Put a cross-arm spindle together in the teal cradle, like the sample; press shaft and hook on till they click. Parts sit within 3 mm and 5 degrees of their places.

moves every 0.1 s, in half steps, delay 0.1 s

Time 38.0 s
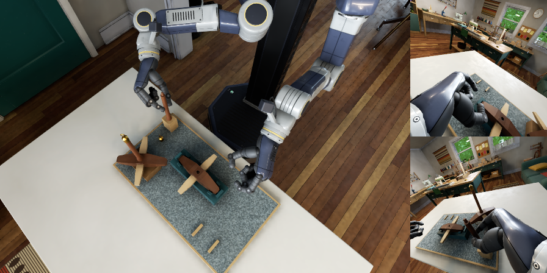C565 R464654343558557442429500430002t515533625i516558627m506543574r490540566l478539559e529624393 L511657291421557480475500597019t517477606i517429608m506457574r490459566l479460560e592665380

Rt501510497i502490496m500500497r500500497l501500497
Rt501512496i502489496
Rt501512496m500500497r500500497
Rm500500497r500500497l501501498
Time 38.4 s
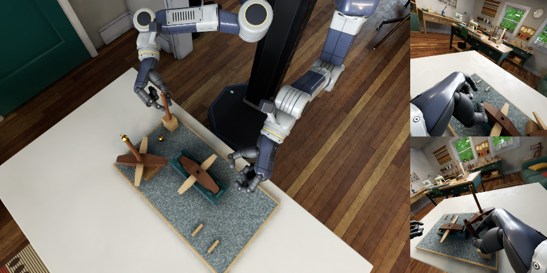C565 R464654343558557442429500430001t515534624i517556625m506544572r490540564l479539557e529624393 L511657291421557480475500597019t517477606i517429608m506457574r490459566l479460560e592665380

R500496502t501511497m500500497l501501498
R500478502m500500497r500500497l500501498
R500458502
R500446502m500500497r500501497l500500498
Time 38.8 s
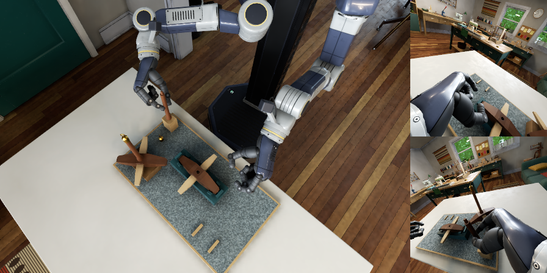C565 R464651343557557442429500430001t515534624i516556625m506544568r490540561l479540554e529623393 L511657291421557480475500597019t517477606i517429608m506457574r490459566l479460560e592665380

R502442502
R502448502m500500497r500501497l500501498e496474487
R500458502
R500476502m500501497r500501498l500501498
